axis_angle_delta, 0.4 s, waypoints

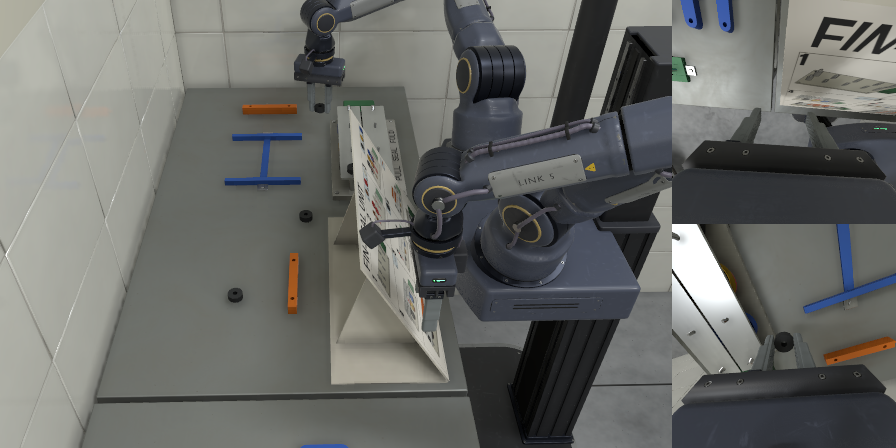R 400 -405 944, 0 0 -100, 97 -26 0, 27. L 252 326 1043, 0 0 -100, 0 -100 0, 65. Base. Camera 405 976 1759, -2 -76 -65, -100 3 0

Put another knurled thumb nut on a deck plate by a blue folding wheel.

right position: -3.1 -1.2 2.0; rotation: 0.00 0.00 1.00 32.5; gripper: 0.0
left position: 0.0 0.0 0.0; rotation: -0.95 -0.26 0.15 0.1
base: 0.0 0.0 0.0
